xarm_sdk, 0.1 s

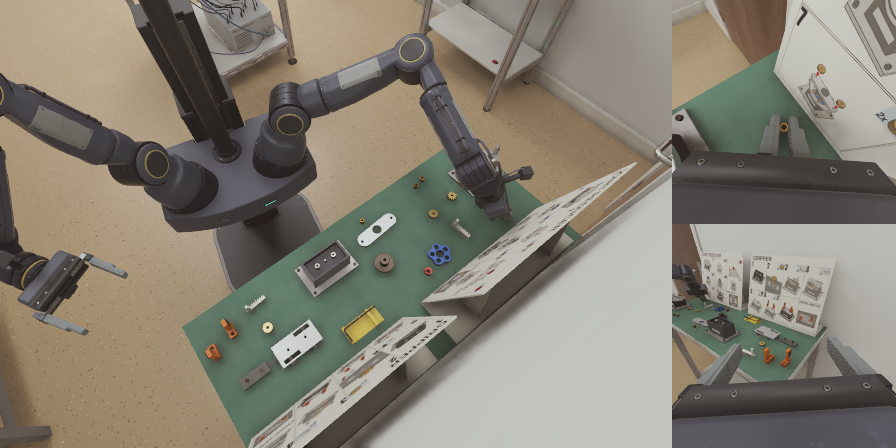R 406 -313 213, 68 71 -20, 73 -67 11, 110. L 518 624 19, 28 53 -80, 89 -46 0, 11. Base. Camera 777 53 890, -43 15 -89, 41 91 -4
right.set_servo_cartesian([406.1, -312.8, 212.9, 151.4, -77.0, 75.5])
right.set_gripper_position(850)
left.set_servo_cartesian([517.8, 624.3, 19.4, 179.8, -37.0, 62.8])
left.set_gripper_position(82)
base.move(0.0, 0.0, 0.0)

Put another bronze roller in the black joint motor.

right.set_servo_cartesian([406.2, -312.7, 212.9, 151.3, -77.0, 75.5])
left.set_servo_cartesian([517.0, 624.0, 28.2, 179.8, -37.0, 62.9])
left.set_gripper_position(0)
